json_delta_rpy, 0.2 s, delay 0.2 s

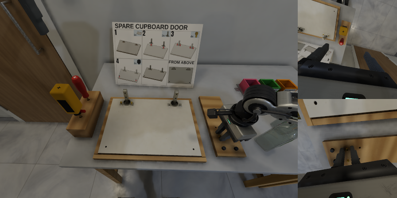R 318 -273 871, 0 1 -100, 99 12 0, 19. L 403 288 1215, 0 0 -100, 0 100 0, 110. Base. Head 0 50. Camera 117 0 1320, 64 0 -77, 0 -100 0

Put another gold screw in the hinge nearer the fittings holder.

{"right": {"grip": 0.00}}
